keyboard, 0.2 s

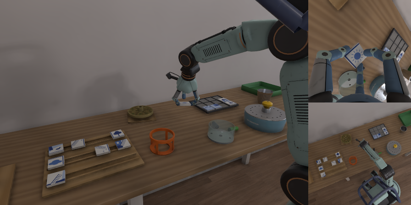R 139 346 848, 0 90 44, 88 -21 44, 44, tips 0 -35 147, 17 10 142, -31 19 147. Base. Camera 1260, -1 39 92, 100 2 0

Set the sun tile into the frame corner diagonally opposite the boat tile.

> d41 f2 w34 e15 x15
